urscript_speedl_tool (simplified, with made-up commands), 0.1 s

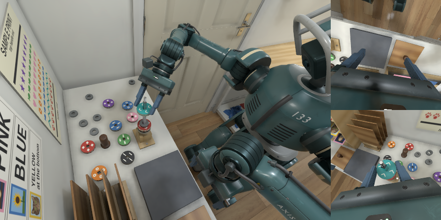R -17 425 349, -36 71 -60, -86 0 51, 52. L 175 470 123, 0 100 0, 43 0 -90, 110. Base. Camera 637, 10 77 62, 99 -13 0

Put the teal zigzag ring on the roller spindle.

right: speedl(in_tool([-0.121, 0.003, 0.128, 0.00, 0.00, 0.00]), a=5)
right: rq_move(154)
left: speedl(in_tool([0.000, 0.000, 0.000, 0.00, 0.00, 0.00]), a=5)
left: rq_move(0)
set_base([0.000, 0.000, 0.00])
